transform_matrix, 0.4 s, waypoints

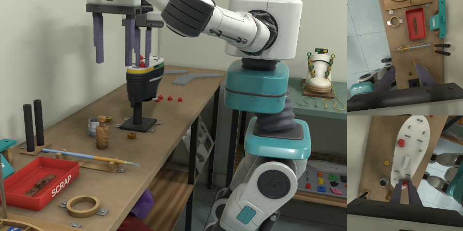R 412 90 234, 0 0 -100, -98 -18 0, 19. L 392 362 291, 0 0 -100, 100 -1 0, 70. Base. Camera -19 1282 485, 24 -91 -32, -96 -27 4
right matrix: 0.179 -0.984 -0.003 0.412 -0.984 -0.179 0.000 0.090 -0.001 0.003 -1.000 0.234; gripper: 0.019
left matrix: 0.012 1.000 0.002 0.392 1.000 -0.012 -0.002 0.362 -0.002 0.002 -1.000 0.291; gripper: 0.070
base: 0.000 0.000 0.000

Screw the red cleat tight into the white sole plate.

right matrix: 0.173 -0.985 -0.002 0.413 -0.985 -0.173 0.000 0.090 -0.001 0.002 -1.000 0.235; gripper: 0.029
left matrix: 0.012 1.000 0.002 0.392 1.000 -0.012 -0.003 0.362 -0.003 0.002 -1.000 0.291
